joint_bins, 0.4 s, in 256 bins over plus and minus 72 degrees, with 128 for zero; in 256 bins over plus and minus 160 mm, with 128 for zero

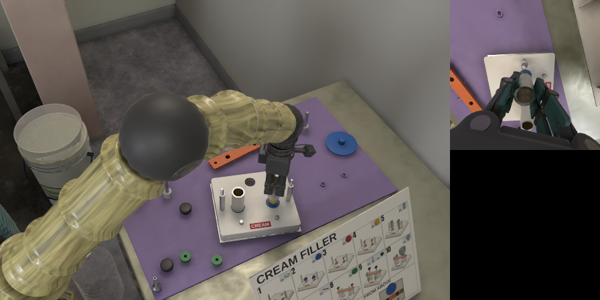R joints 154 26 -4 107 -30 -47 69, 681 -443 130, 0 0 -100, -90 -43 0, 29. Torso joints 519. Base. Camera 27 -761 1132, 51 38 -77, 59 -81 0

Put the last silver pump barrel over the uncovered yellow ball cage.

125 128 127 129 128 132 128 0 128 128 128 128
